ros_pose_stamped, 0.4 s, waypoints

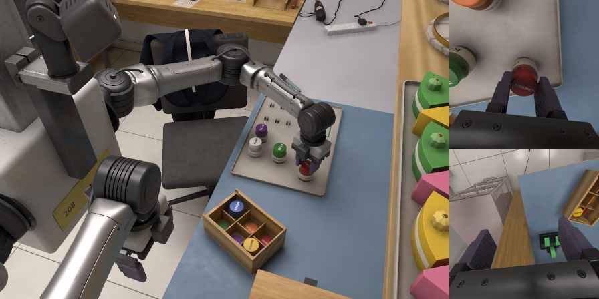R 340 -131 303, 0 0 -100, 0 100 0, 94. L 549 378 65, 0 0 -100, 89 -45 0, 37. Camera 592 -395 877, -26 66 -71, 94 34 -3
right_pose: {position: {x: 0.3399, y: -0.1305, z: 0.3031}, orientation: {x: 0.000, y: -1.000, z: 0.000, w: 0.000}}
right_gripper: {position: 0.0940}
left_pose: {position: {x: 0.5493, y: 0.3780, z: 0.0649}, orientation: {x: -0.850, y: -0.526, z: -0.001, w: 0.001}}
left_gripper: {position: 0.0369}

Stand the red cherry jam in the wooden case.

left_pose: {position: {x: 0.5473, y: 0.3684, z: 0.1293}, orientation: {x: -0.850, y: -0.526, z: -0.001, w: 0.001}}
left_gripper: {position: 0.0258}
